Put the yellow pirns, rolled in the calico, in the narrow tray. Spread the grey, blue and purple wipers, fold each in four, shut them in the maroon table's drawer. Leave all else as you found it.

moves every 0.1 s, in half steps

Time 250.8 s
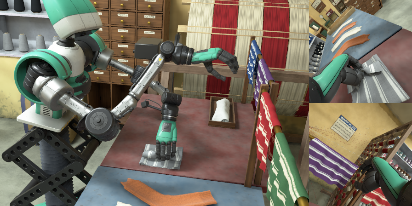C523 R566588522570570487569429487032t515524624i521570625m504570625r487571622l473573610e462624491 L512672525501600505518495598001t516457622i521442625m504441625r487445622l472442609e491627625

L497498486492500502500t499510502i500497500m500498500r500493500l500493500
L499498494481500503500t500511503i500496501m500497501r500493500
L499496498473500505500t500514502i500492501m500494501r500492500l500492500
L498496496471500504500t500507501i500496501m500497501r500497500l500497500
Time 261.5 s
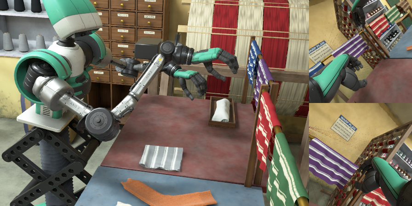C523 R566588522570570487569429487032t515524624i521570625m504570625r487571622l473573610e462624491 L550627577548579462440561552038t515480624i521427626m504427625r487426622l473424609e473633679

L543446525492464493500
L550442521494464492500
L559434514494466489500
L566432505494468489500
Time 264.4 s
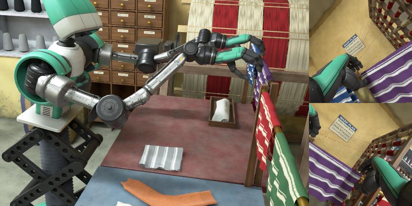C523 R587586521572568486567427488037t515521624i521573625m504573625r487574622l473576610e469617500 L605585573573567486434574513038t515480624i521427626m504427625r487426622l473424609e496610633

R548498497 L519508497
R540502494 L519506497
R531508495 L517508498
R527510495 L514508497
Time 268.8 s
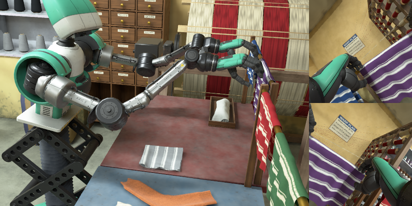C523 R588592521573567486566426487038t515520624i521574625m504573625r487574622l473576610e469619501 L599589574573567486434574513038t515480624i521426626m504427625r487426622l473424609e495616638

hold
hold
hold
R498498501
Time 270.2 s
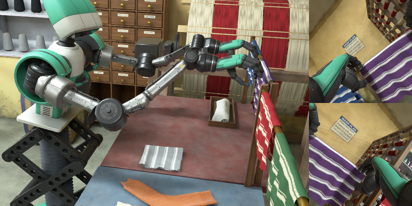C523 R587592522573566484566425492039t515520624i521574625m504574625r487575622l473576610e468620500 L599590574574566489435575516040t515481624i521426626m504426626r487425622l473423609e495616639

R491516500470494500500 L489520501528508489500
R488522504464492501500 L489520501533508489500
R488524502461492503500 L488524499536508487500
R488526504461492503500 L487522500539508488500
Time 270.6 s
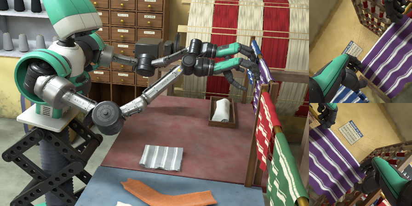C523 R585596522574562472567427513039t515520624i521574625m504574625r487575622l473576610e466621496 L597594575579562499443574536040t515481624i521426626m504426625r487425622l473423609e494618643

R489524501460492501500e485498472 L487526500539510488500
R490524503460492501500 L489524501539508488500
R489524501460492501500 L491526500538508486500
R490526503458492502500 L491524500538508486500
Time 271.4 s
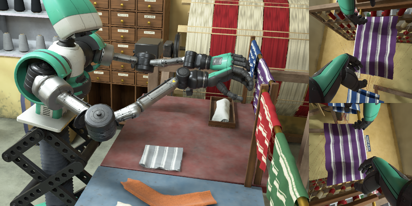C523 R582606522576540450564449557039t515520624i521574625m504574625r487575622l473576610e461621487 L593604575589540520460551577040t515481624i521426626m504426625r487425622l473423609e493617652

R494524501458496502500 L494524501539504488500
R494524501458496502500 L496524500539504488500
R496524500460496501500 L496524500539504488500
R497522499460496501500 L496524500540504486500
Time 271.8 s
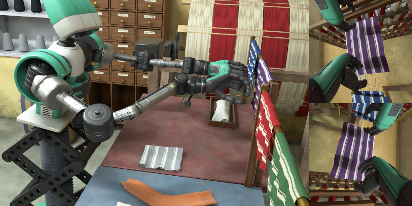C523 R581610522577525442563469571039t515520624i521574625m504574625r487575622l473576610e460620485 L593608575593525526466531589040t515481624i521426626m504426625r487425622l473423609e493616654

R497522499458498502500 L496524502540502486500
R498522501458498502500e498486492 L498524501539502488500
R498524501458498502500 L498522501539502488500
R499524498460500501500 L498522501539502488500
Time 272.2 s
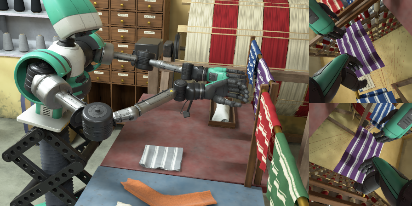C523 R581614522578508438562492578039t515520624i521574625m504574625r487575622l473576610e459618484 L592613576595508530470508595040t515481624i521426626m504426625r487425622l473423609e493615655

R499524498460500501500 L500522500538502486500
R501522497458500502500 L503522501538500486500
R501522497458500502500 L503524501541500487500
R501522497459500504500 L501522502541500487500e504486498
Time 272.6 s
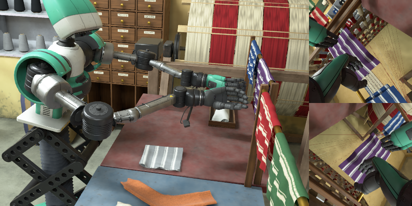C523 R581619521578490439562516577039t515520624i521574625m504574625r487575622l473576610e459617484 L593617576595491529470484594040t515481624i521426626m504426625r487425622l473423609e493615655

R502522499459500504500 L501522502539500488500
R504520498458502502500 L503520501538498486500
R504522498460502501500 L504522500538498486500
R505520497460502501500 L504520500539498488500
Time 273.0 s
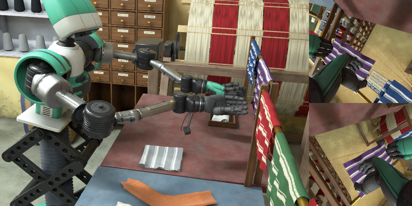C523 R581623521578474443562538568039t515520624i521574625m504574625r487575622l473576610e460616484 L593621576593474525466462586040t515481624i521426626m504426625r487425622l473423609e494613653

R505520497458502502500 L505520502539498488500
R505520497458504502500e509490509 L507518501541498487500
R505520497460504501500e510490510 L507520501540498486500
R507518496460504501500 L508518502538496486500
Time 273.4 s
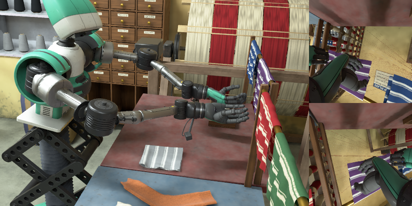C523 R583626521577459451563557553039t515520624i521574625m504574625r487575622l473576610e462615486 L595624576590459517460443572040t515481624i521426626m504426625r487425622l473423609e494613651

R508518494458504502500 L508520502539496488500
R509520495458506502500 L510520502539494488500
R509520495460506501500 L509518500539494488500
R509518495461506503500 L510518502538494486500e504494478
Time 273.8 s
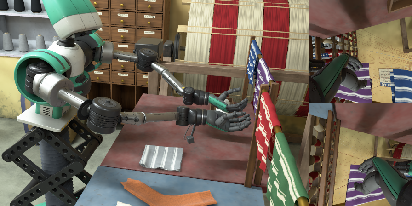C523 R584630520576447463564570532039t515520624i521574625m504574625r487575622l473576610e464615489 L596628576585448508452430553040t515481624i521426626m504426625r487425622l473423609e495613647

R511516494461506503500 L512516501538494486500
R511516494458506502500 L512516501538494486500
R512516496460508501500 L512516501539494488500
R511516494462508502500 L513516502537494489500
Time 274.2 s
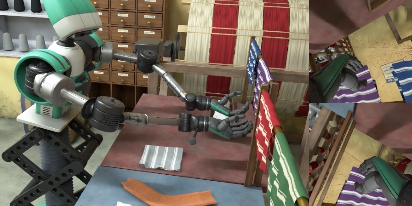C523 R587633519575439476564576508039t515520624i521574625m504574625r487575622l473576610e466615493 L599631575579439496443424530040t515481624i521426626m504426625r487425622l473423609e496613642

R510512497467506502500 L512512501531494490500
R507510496474506502500 L509510500525494491500
R506506499482504500500 L504506500518496495500
R504504498489502501500 L503502501512498496500
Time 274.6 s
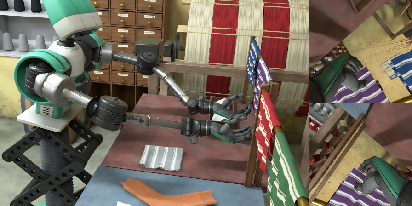C523 R589635519575436485563577491039t515520624i521574625m504574625r487575622l473576610e468616497 L601633575576436487437423514040t515481624i521426626m504426625r487425622l473423609e496614638

hold
L500500500
hold
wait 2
R502500499 L502498499
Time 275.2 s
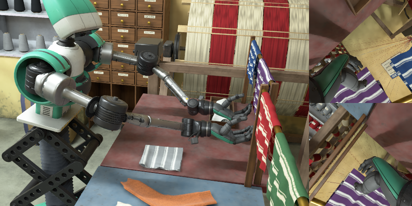C523 R589635519576436486563577489039t515520624i521574625m504574625r487575622l473576610e468616497 L601633575575436486437424512040t515481624i521426626m504426625r487425622l473423609e496614638

R506502499 L505498497
R512504498 L511500494
R519502497 L516500492
R524502494 L520500491
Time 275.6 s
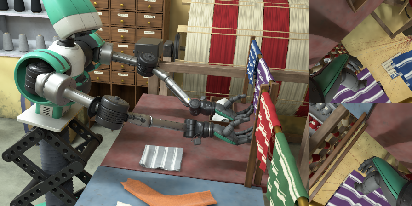C523 R592636518575436486563577489039t515520624i521574625m504574625r487575622l473576610e469617500 L603633574575435486437424512040t515481624i521426626m504426625r487425622l473423609e495615635

R525502496 L520500491
R525502496 L520500491
R523500497 L518498491
R519500497 L513498495
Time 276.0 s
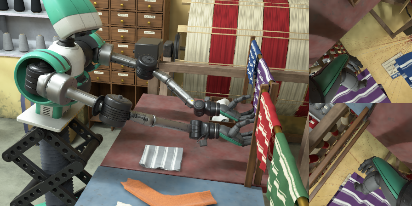C523 R597636517575436486563577489039t515520624i521574625m504574625r487575622l473576610e471618506 L607633572575435486437424512040t515481624i521426626m504426625r487425622l473423609e495616629

R512500498t500502500i500498500m500498500r500498500l500499500 L507498496t500498500i500502500m500502500r500502500l500502500
R505496497t501504500i500499500m500499500l500498500 L504494498t500495499i500504499m500501500
R501490502t501508499i500497500m500498499r500496500l500496500 L501490497t500498500m500502500r500503500l500501500
R499486498t500503500i500497500m500497500 L502488499t500499500m501500500r500503500l500503500
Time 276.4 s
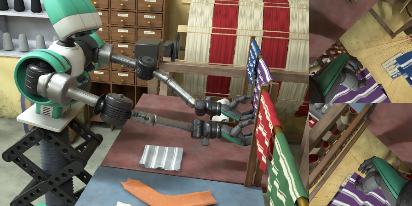C523 R598636517576436486563577489032t515525624i521572625m504572625r487572622l473574610e472618508 L608632571575436486437424512035t515478624i521429625m504427625r487427622l472425609e495616627

R500486500t500502500i500499500m500498500r500495500l500495500 L500488500t500496500i500503500m500501500r500505500l500505500
R500488500t500499500i500499500r500498500l500499500 L500488500t500496500i500503500m500504500l500504500
R501488502t500503500i500496500m500495500r500495500l500495500 L501488502t500496500i500503500r500505500l500505500
R500488500 L501488502t500497500i500504500m500505500l500504500
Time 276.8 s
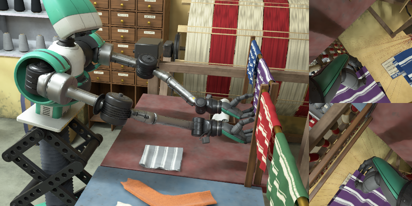C523 R598633517576436486563577489028t515526624i521569625m504569625r487568622l472570610e472617507 L609630571575436486437423512028t515474624i521432625m504431625r487433622l472430609e495615628

R500488500i500496500m500495500r500495500l500495500 L500488500t500497500m500505500r500505500l500505500
R500490500t500503500i500496500m500495500r500496500l500496500 L500488500t500496500i500503500m500505500l500504500
R500490500t500503500i500496500 L500490500t500496500i500503500m500505500
R500492500t500503500i500496500 L500492500t500498500i500501500m500501500
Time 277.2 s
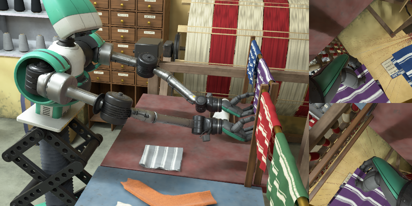C523 R598631517576436486563577489019t515530624i521564625m504563625r487563622l472565610e472616507 L609628571575436486437423512019t515470624i521436625m504437625r487437622l472435609e495614628

Ri500499500r500496500l500496500 Lt500494499i500503500m500501500r500504500l500504500
Rt500507498i500497499m500498499r500496500 Lt501490497i500505499m500502499l500504500
Rt501511497i500495499m500496499r500496500l500496500 Lt501490497i500506499m500503499r500504500
Lt501493498m500503499r500503500l500502500
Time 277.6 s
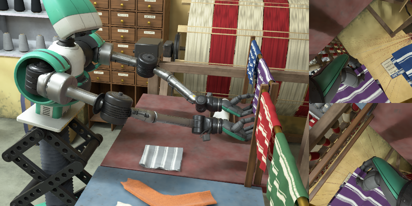C523 R599631517576436486563577489007t516538622i521560624m504560624r487559622l472561610e472616506 L609628571575436486437424512006t516461622i521442624m504439624r487441622l472439609e495614628

Ll500502500
Ri500498500m500498500r500498500l500498500 Lt500498500i500502500m500502500
Rt500502500r500498500 Lr500501500l500502500
Ri500498500m500498500r500498500l500498500 Lt500498500m500502500r500502500
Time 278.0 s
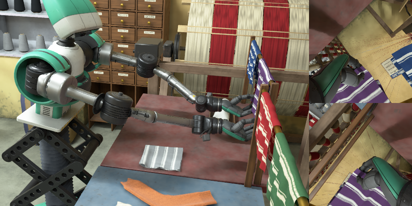C523 R599631517576436486563577489001t516542621i521557624m504558624r487557622l472559610e472616506 L609628571575436486437424512002t516458622i521443624m504441624r487443622l472441609e495614628

Rt500502500r500498500l500498500 Lt500497500i500502500m500502500l500502500
Rt500502500i500498500m500498500r500498500 Lt500497499r500502500
Ri500497499r500498500l500498500 Lt500497499i500503499m500502500r500502500l501502500
Rt500503500m500498500r500498500 Lt500496499i500504499m500502500r500502500l501502500
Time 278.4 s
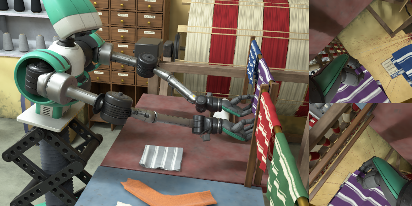C523 R599631517576436486563577489000t516542622i521557624m504556624r487554622l472556610e472616506 L609628571575436486437424512000t516458622i521444624m504443624r487445622l472443609e495614628

Rt500503499r500498500l500498500
Rt500504499i499497499m500498500
Ri499496499r500498500l501498500 Lt500496499i499504499m500501500r500501500l500501500
Li499505499r500502500l500501500
Rt500504499 Lm500502500l500502500
Ri500496499m500499500 Lt500495498
